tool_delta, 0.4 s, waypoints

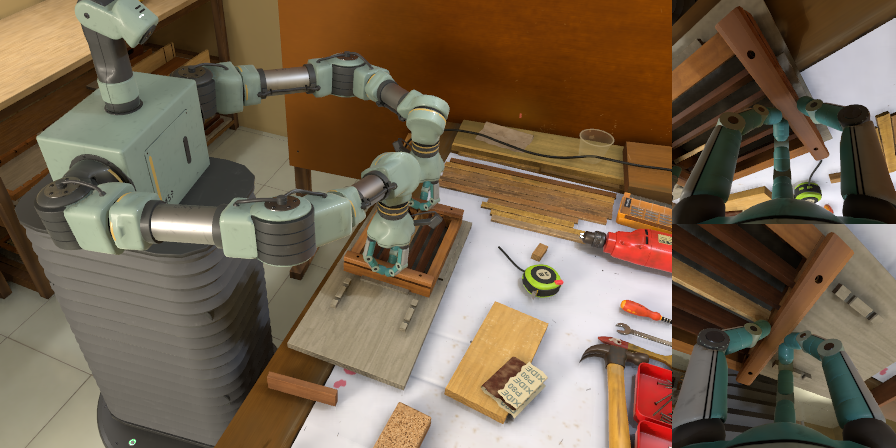R 105 849 851, 0 100 -3, -37 -2 -93, 14, tips 0 -25 146, 2 8 145, -9 8 144. L 196 848 1069, 3 100 2, 42 -3 91, 15, tips 0 25 146, 5 -9 143, -8 -9 142. Base. Camera 911, 0 65 76, 100 1 0

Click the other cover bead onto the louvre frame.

R500500504500500500486t500523489i482482483m517487487 L500499505500500500486t500476489i498520493m503517494 B500501500
